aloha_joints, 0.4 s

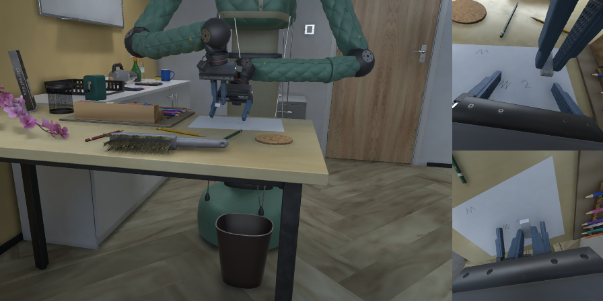R joints 35 22 -57 94 52 -103 61, 659 -26 816, -23 3 -97, -10 -99 0, 16. L joints 18 28 -64 107 -12 -64 63, 636 -2 765, 72 -13 -68, -18 -98 0, 104. Torso joints 858. Base. Camera 1739 190 958, -95 -17 -27, -18 98 2
[0.319, 0.482, -1.111, 1.867, -0.216, -1.115, 1.099, 0.95, 0.610, 0.385, -0.987, 1.633, 0.913, -1.790, 1.061, 0.15, 0.858, 0.000, 0.000, 0.000]

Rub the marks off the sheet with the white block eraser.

[0.319, 0.482, -1.111, 1.866, -0.215, -1.115, 1.099, 0.95, 0.558, 0.349, -1.000, 1.587, 0.862, -1.732, 1.127, 0.00, 0.858, 0.000, 0.000, 0.000]
